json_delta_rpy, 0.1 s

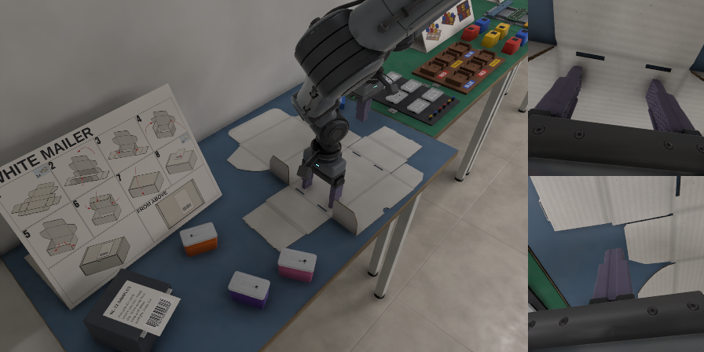R 151 -182 860, 0 0 -100, 71 71 0, 0. L 276 92 815, 0 0 -100, 71 -71 0, 80. Base. Camera 372 843 1563, 4 -73 -68, -100 -6 0

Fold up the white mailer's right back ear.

{}
